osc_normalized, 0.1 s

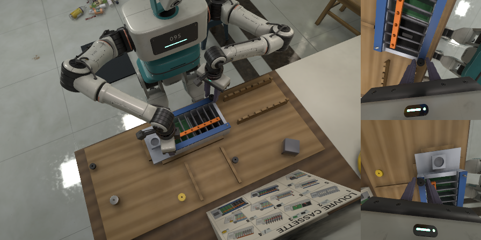R 504 -186 98, 0 0 -100, -96 28 0, 34. L 356 70 98, 0 0 -100, -89 -45 0, 34. Base. Camera 842 -220 1006, -43 12 -89, 39 92 -7

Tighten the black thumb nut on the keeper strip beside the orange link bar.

[0.000, 0.000, 0.000, 0.000, 0.001, 0.346, 0.46, 0.000, 0.000, 0.000, 0.000, 0.000, 0.337, 0.47, 0.000, 0.000, 0.000]
